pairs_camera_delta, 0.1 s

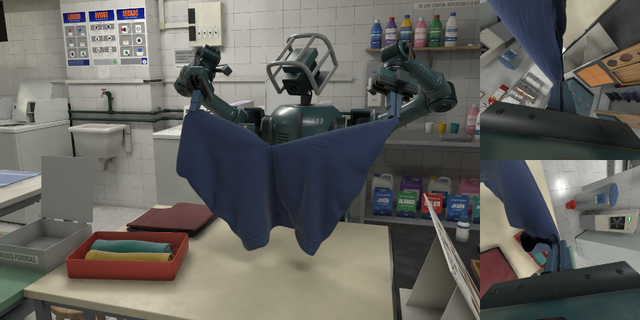R -136 -147 1239, -18 87 -46, -24 -49 -84, 3. L 392 -115 1073, -19 87 -46, 95 28 14, 3. Base. Camera 1397, -2 -98 -22

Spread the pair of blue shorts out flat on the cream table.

R: position x=-11 y=-23 z=-14 rotation rx=-2.9 ry=+0.3 rz=+1.1 grip=-1 | L: position x=-4 y=-22 z=-17 rotation rx=-3.7 ry=+2.3 rz=-0.9 grip=-3 | base forward=+0 left=+0 turn_left=+0.0
